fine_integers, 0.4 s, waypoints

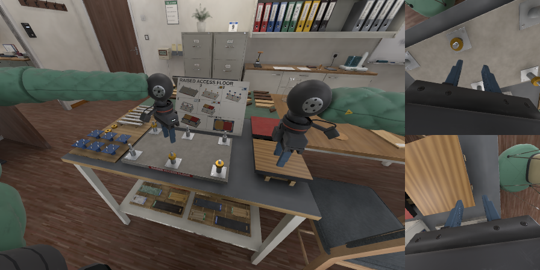R 514 -168 118, 0 0 -100, -100 3 0, 42. L 561 252 103, 0 -1 -100, 57 82 -1, 43. Base. Camera 145 19 454, 78 17 -60, 21 -98 0
51435,-16773,11781,-21876,22543,-18,4186,56096,25230,10345,-9356,-29967,119,4251,0,0,0

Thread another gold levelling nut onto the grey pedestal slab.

51282,-11639,11469,-26489,16862,-74,4186,59507,39620,10265,-4535,-31058,-6,4251,1,8,3
